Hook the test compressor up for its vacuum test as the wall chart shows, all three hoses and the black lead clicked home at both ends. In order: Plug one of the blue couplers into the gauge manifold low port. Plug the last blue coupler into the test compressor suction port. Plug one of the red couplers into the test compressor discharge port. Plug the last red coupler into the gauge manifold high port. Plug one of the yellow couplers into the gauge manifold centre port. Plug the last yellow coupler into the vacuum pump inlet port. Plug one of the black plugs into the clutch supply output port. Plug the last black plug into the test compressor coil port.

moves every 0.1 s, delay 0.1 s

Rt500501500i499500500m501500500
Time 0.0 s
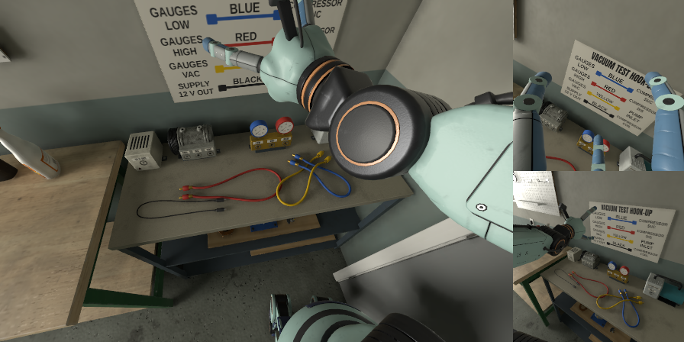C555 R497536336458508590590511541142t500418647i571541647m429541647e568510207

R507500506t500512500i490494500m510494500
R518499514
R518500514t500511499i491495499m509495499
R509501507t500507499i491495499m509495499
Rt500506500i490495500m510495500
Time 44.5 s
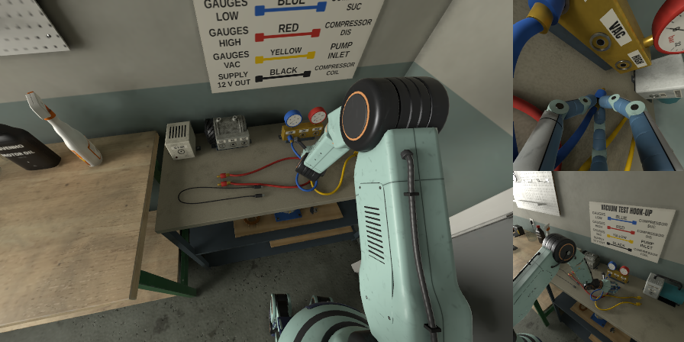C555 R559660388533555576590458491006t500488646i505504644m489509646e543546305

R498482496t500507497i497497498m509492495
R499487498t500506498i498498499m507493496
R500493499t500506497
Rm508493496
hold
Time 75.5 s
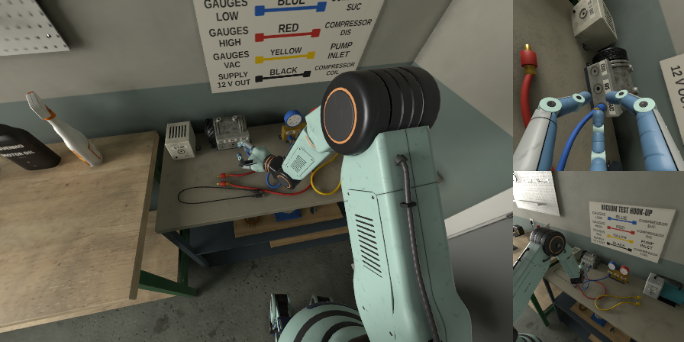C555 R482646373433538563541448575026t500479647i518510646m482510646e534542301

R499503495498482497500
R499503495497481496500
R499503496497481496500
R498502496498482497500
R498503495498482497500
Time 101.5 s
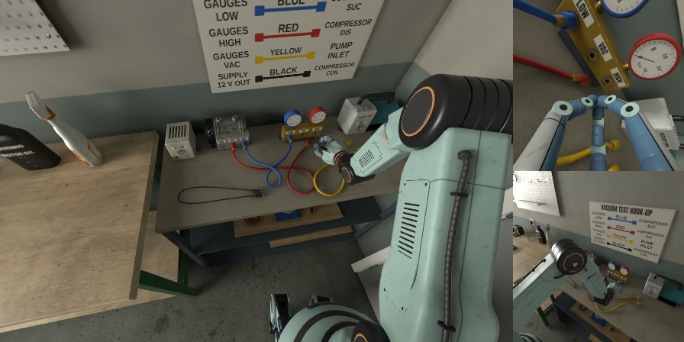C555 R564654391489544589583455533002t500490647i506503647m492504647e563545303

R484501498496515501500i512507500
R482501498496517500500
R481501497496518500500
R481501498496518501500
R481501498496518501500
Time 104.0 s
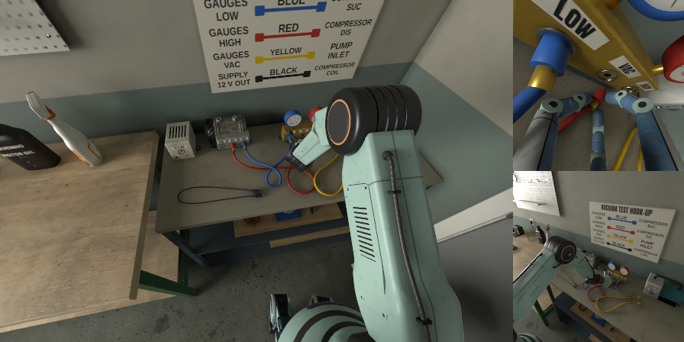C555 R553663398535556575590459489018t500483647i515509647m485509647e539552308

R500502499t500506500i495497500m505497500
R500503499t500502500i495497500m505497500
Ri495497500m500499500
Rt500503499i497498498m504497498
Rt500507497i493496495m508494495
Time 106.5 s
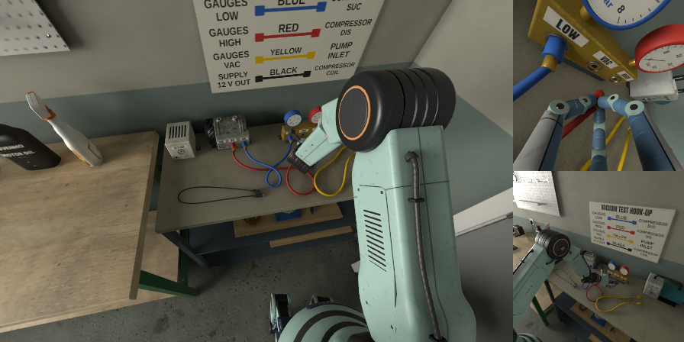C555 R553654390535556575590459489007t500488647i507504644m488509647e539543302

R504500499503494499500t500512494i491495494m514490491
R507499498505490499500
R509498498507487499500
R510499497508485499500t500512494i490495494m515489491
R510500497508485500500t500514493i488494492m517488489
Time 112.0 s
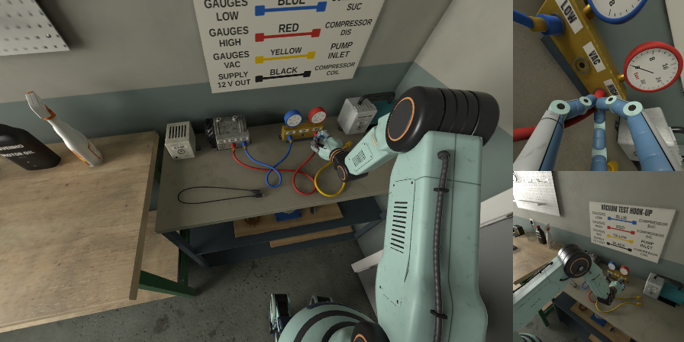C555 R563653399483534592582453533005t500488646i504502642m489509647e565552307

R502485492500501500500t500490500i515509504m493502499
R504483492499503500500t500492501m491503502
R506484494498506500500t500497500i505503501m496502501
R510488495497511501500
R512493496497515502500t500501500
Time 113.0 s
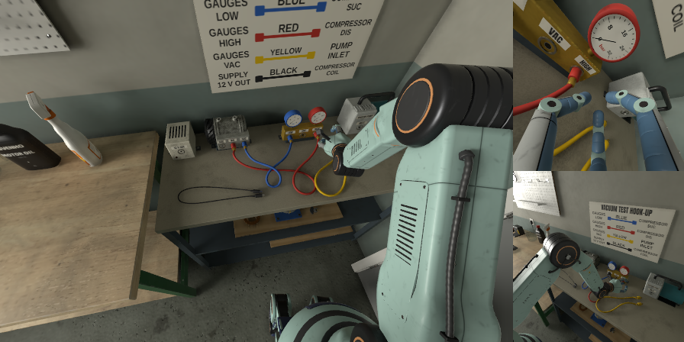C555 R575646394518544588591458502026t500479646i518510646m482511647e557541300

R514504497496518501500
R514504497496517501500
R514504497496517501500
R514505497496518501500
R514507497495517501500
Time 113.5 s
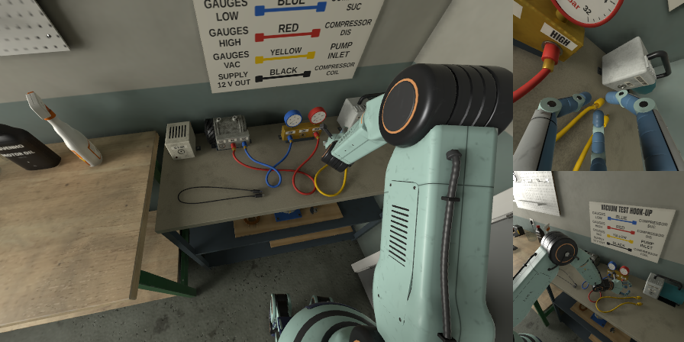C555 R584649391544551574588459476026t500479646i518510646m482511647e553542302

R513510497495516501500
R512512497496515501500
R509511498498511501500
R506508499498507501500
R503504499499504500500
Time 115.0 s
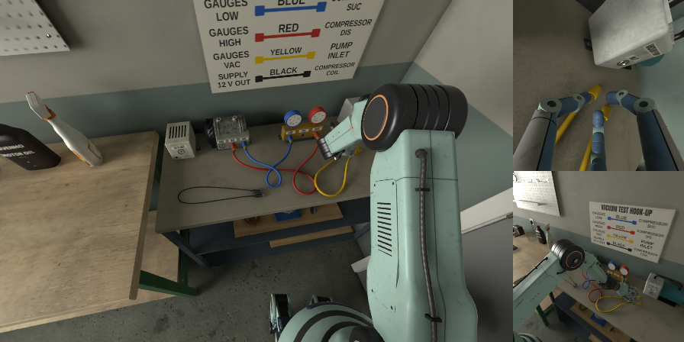C555 R596659396560556557580459457026t500479646i518510646m482511647e554553309

R505510505
R503509502
R501506501
R500504500t500505500i496498500m504498500
R499503500
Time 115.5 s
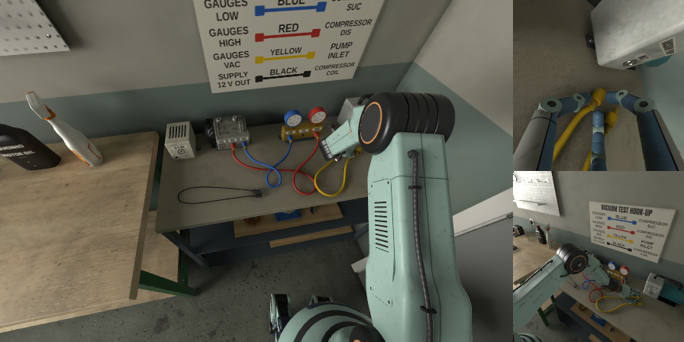C555 R598663397560556557580459457025t500480646i518510646m482510647e555557311

Rt500505500i496498500m504498500
R499502499t500505500i496498500m504497500
R499503499t500505500i496498500m504497500
Rt500505500i496498500m504497500
R500502500t500499500i496497500m499499500
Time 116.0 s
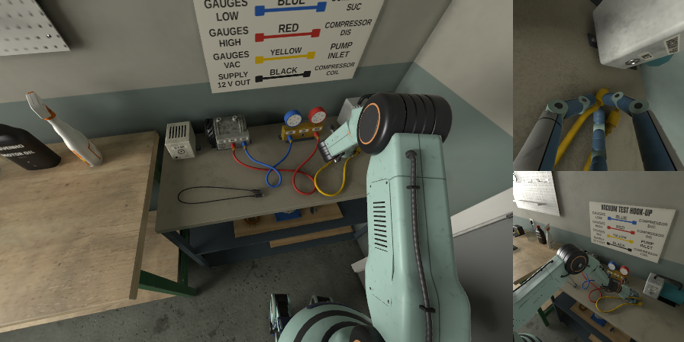C555 R597664397560556558580459457013t500487647i513508647m487509647e555557311

Rt500504498i495497497m505496497
Rt500507497i491495495m509493495
Rt500511496i488493493m513491493
hold
hold
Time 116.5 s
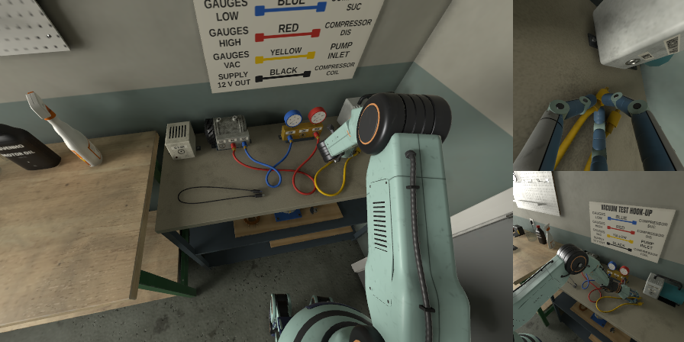C555 R597664397560556558580458457011t500488647i512507647m488509647e555557311

Rt500509495
hold
R500501500
R500497499
R499492498
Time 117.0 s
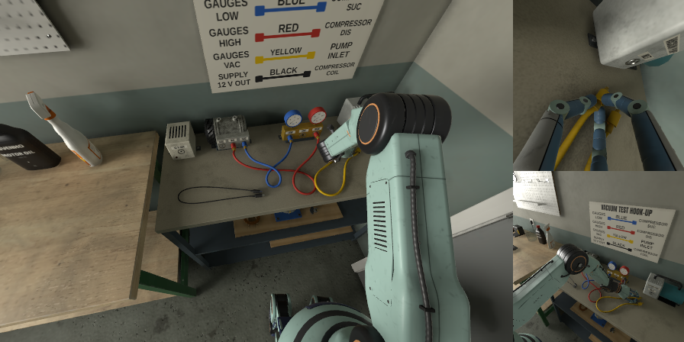C555 R597663397560556558580458457010t500488647i511506646m488509647e555557311

R498484498t500508496i491495495m510492494
R497480497t500507497i495498497m508493495
R498481497i496498498
R498487498
R499494500
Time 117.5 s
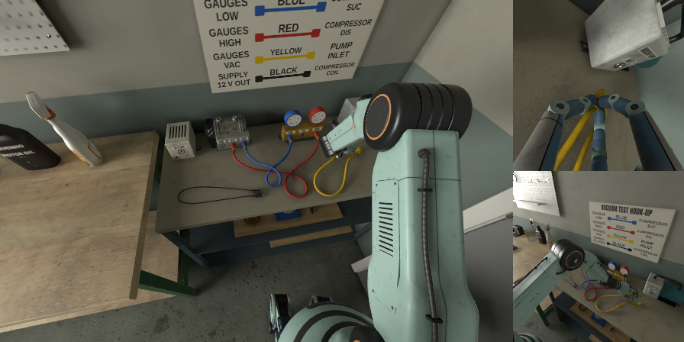C555 R596655395560556558580459457007t500488647i508504645m488509647e554550307

hold
hold
hold
R495496495501499500500t500510495i492496496m512491493
R489492490501496500500t500511494i491495494m514490491
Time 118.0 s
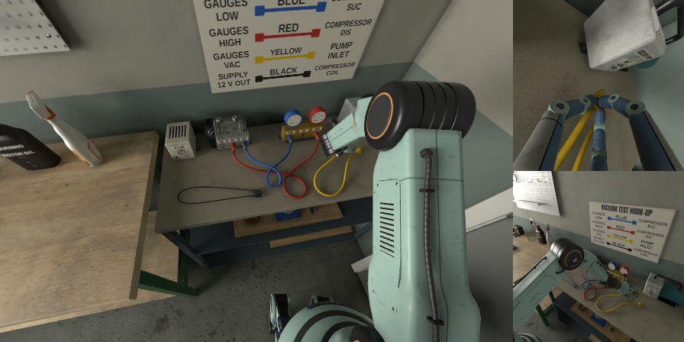C555 R595654395559556558581459457007t500488647i508504645m488509647e553549306

R481487483502493499500
R475484479503491499500i491495494
R473486480503488499500m514489492
R476490484503486499500t500512494i491495494m515488490
R479495489504485499500t500514493i489494493m517487489
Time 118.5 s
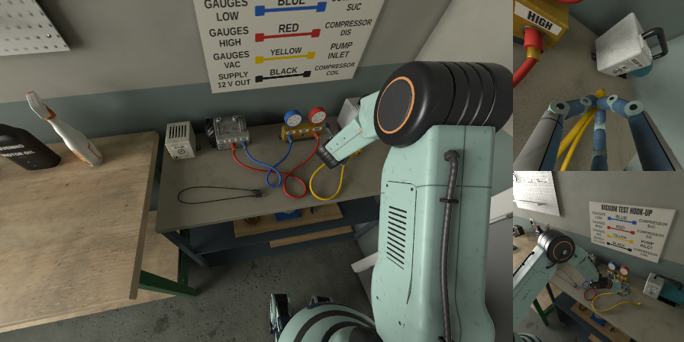C555 R582647386547551571587459472005t500489646i505503643m489509647e551538299

R483498493505484498500t500515492i488493492m519486487
R484501495505484498500
R484501495505483499500
R483501495504483499500
R484501495504483498500
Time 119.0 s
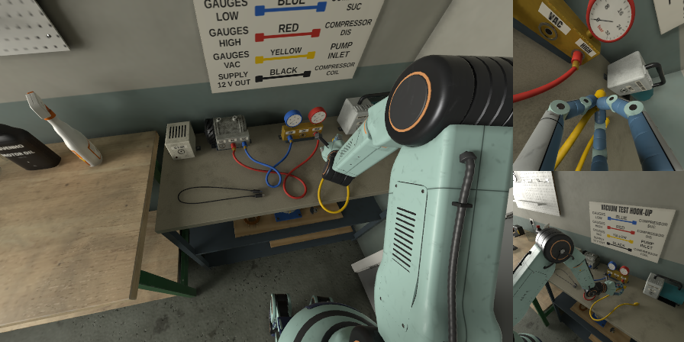C555 R572646383524543587591458496004t500489646i505502643m489509646e553537298

R484501496505483498500
R484501496505483499500
R483502497505484499500
R481505499505484499500
R477511505504486499500
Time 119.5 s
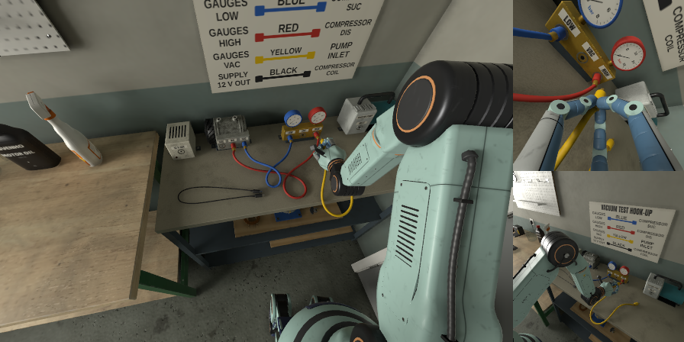C555 R561647381497535594587455519004t500489646i505502643m489509646e558541301

R475515510503489499500
R477515513502492499500t500512493i491495494m516487490
R483512514502495499500t500511494i492496495m514488491
R490507511501497500500t500510495i493497496m513489492
R496503507
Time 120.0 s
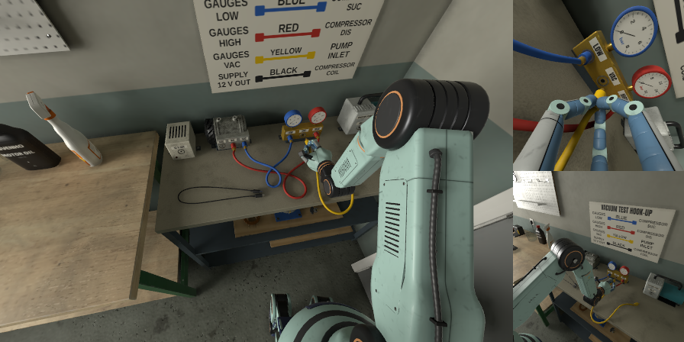C555 R550654387485531594583453529005t500489646i505502643m489509647e556550307

R500501504
hold
hold
hold
R500500501
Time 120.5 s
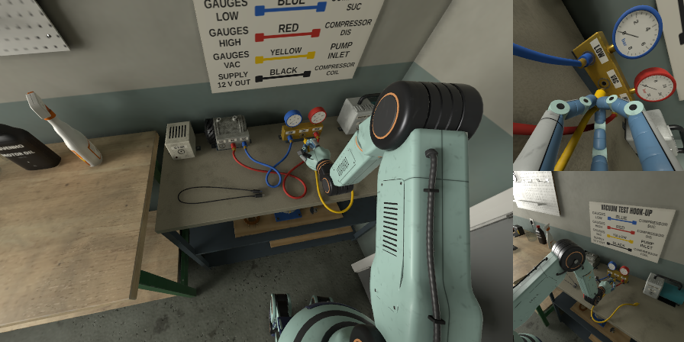C555 R550654388485532594583453529005t500489646i505502643m489510647e556550307

R499500502
R498500504
R499500505499500499500
R499500505
R498500505499501500500
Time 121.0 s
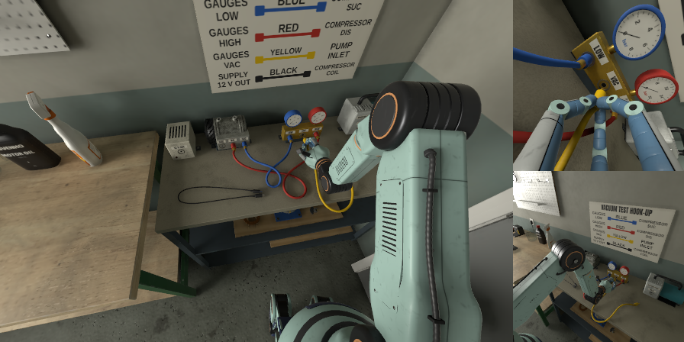C555 R550654390485532593583452530005t500489646i505502643m489510647e556550307

R498500505499501500500
R498499506
R499500506499500500500
R499501505
R499500505
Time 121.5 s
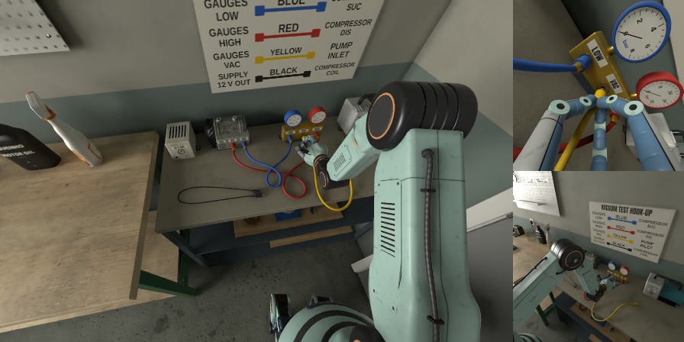C555 R549654393486534593583453529005t500489646i505502643m489510647e555550307

R499500505
R499500506
R499500506t500511494i492496495m514488491
R499500507t500513493i490495494m516487490
R499500508t500514492i489494492m518486488
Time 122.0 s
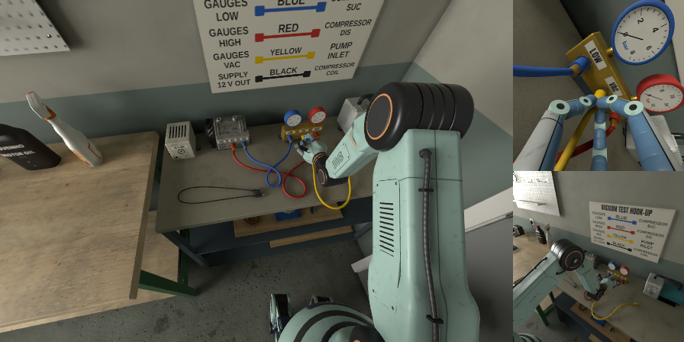C555 R549654396486534593583453530004t500489646i505502643m489509647e554551308

R499500508t500515492i488494492m519486487
R498500509
R498500510
R498500512
R498501511
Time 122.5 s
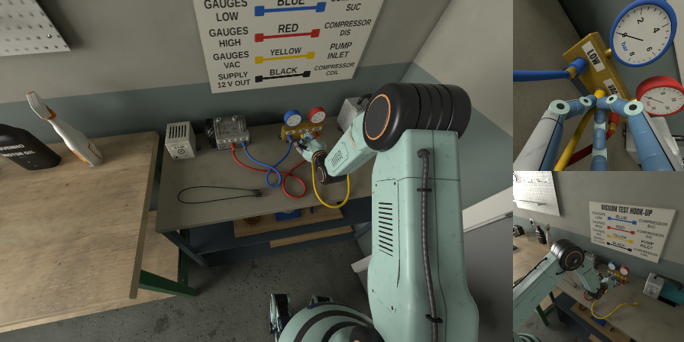C555 R548654398486535593583453530004t500489646i505502642m489509646e554551309

R498500511
R498501510
R498501509
R499501507
R499501505
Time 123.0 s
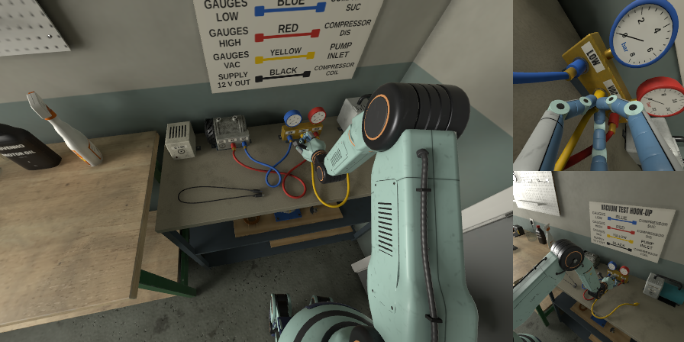C555 R548654398487535593583453529004t500489646i504502642m489509646e554551309

R500501503
R500501501
R500501499
R501501498
R501501498t500512494i491495495m516488490
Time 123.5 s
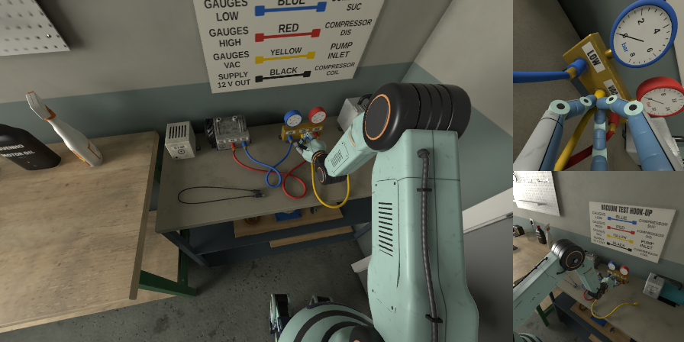C555 R548654397486534593583453529004t500489646i505502643m489509646e554551308

Rt500511495i493496496m514489492
Rt500512493i491495494m516488490
Rt500514492i489494493m518486488
Rt500515491i488494492m519486487
Rt500513493i490495494m517487489
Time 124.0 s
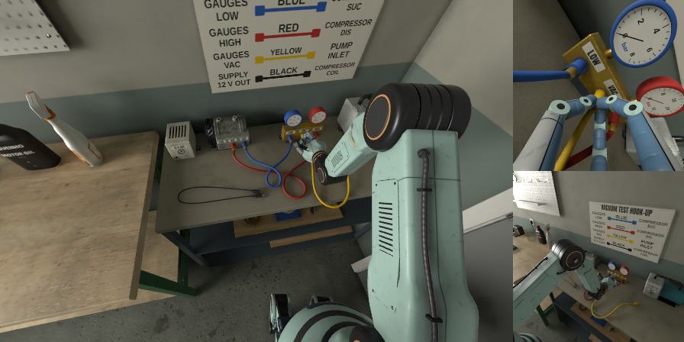C555 R548654397486534593583453530004t500489646i505502643m489509647e554551308

R501500498t500504496i499500498m508493494
Rt500494500i510506503m497499499
Rt500490500i514508504m493501500
Rt500490501i514509504m492501500
Rm492501501
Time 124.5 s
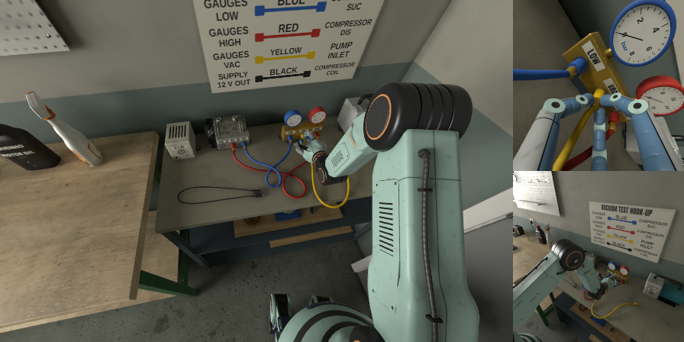C555 R548654397486534593583453530021t500480646i515508646m485510646e554551308

Rt500498500i503502500m493501500
Rt500501500m494501501
R500498498
R500493496
R502487494500501500500
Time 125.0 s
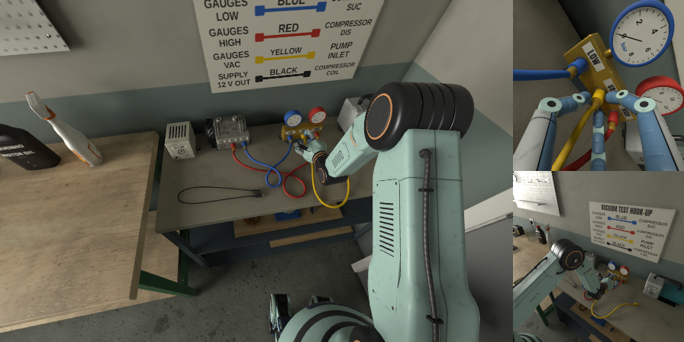C555 R548653396486534593583453530028t500479647i519511646m479511647e554550307

R506482493500503500500m499500500
R513483491498506500500m502499500
R522488490497510501500m503499500
R529492490496513501500m503499500
R532497489495516501500
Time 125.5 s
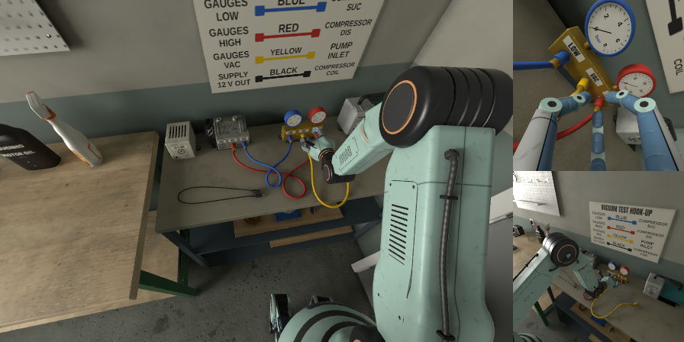C555 R558645391499538593587455519027t500479647i519511646m480510647e555541301

R533501489495517501500
R534504489495517501500m501500500
R535505490495517501500
R535505490495518501500
R535505490495518501500
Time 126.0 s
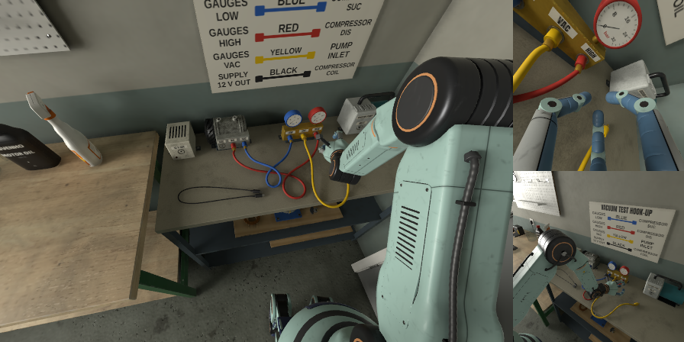C555 R578647384526546585590458495026t500479647i519511646m482510647e556538298

R534505490495517502500
R534505490495517502500
R533505490495517501500
R528504492495514500500
R519503495496510500500
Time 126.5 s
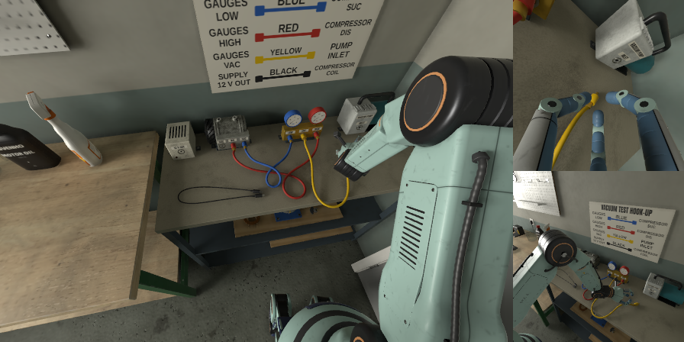C555 R596650379548554569587459472026t500479647i519511646m482510647e558538298

R510501497498506500500
R504500498
hold
hold
hold
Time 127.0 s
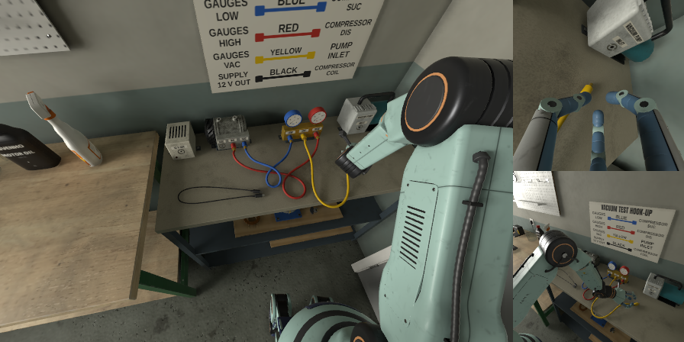C555 R599650378552556565585458468026t500479647i519511646m482510647e559538298

R502505502
R504510504
R505516507500500501500
R506520508
R505518507
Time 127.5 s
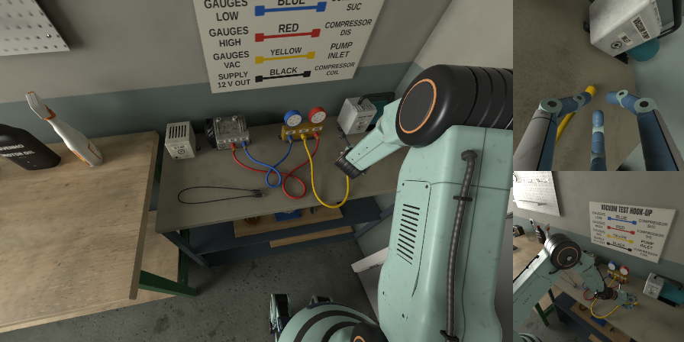C555 R601657380551556565585459468026t500479647i519511646m482510647e560544302

R504514505
R503511503
R502509502
R501506501
R500504501t500505500i497498501m505498500
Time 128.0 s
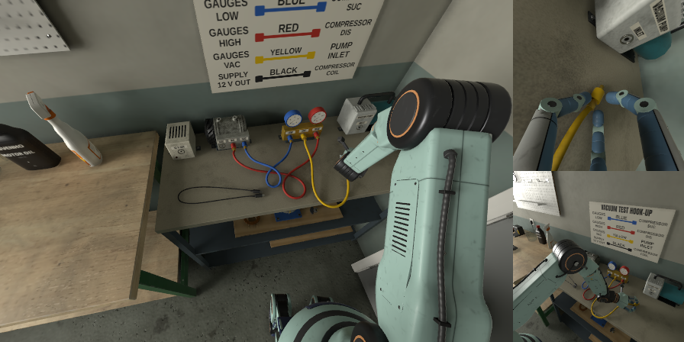C555 R602663382551556565585459468026t500479647i519511646m482510647e562549305

R499502500
R499502499t500505500i496498500m505497500
R499502499t500505500i495497500m505497500
R499503499t500505500i495497500m505497500
Rt500500499i495497500m501499500
